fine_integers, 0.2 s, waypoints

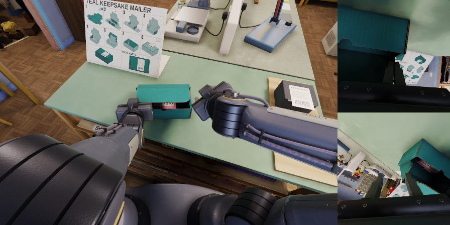R 407 -121 171, 80 2 -60, -39 78 -49, 50. L 442 112 101, 91 3 -42, -6 100 -7, 2. Base. Head 0 54. Camera 44 -1 577, 58 0 -81, 0 -100 0
40680,-12103,17086,-7540,21111,-3507,4951,44186,11203,10055,-1074,20023,-247,151,0,0,0,4,9498

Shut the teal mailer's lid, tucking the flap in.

40866,-11161,17934,-9388,21340,-3715,4951,44179,11170,10068,-1079,20005,-272,9,-11,7,4,6,9496
